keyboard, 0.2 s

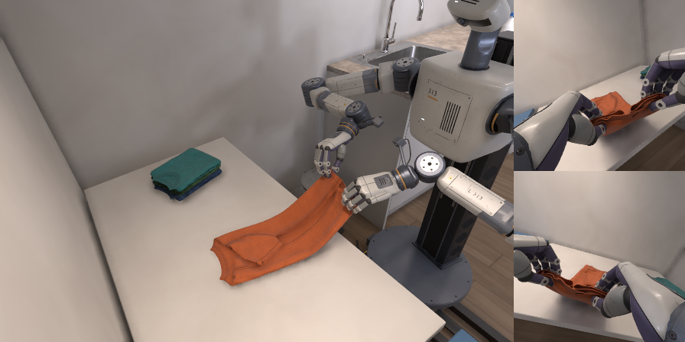R 180 620 800, -16 84 -52, -86 -38 -35, 1, tips 16 39 124, 21 55 125, 4 55 125, -13 51 122, -28 53 110. L 216 633 693, -47 84 27, 86 37 35, 0, tips 15 -41 123, 20 -57 125, 4 -57 125, -13 -53 122, -28 -55 110. Base. Camera 1567, -5 59 80, 100 8 0

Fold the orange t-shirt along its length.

R> a2 r17 s1 i2 l4 x1 little 0 -1 0 L> a1 r16 s1 i2 l3 x1
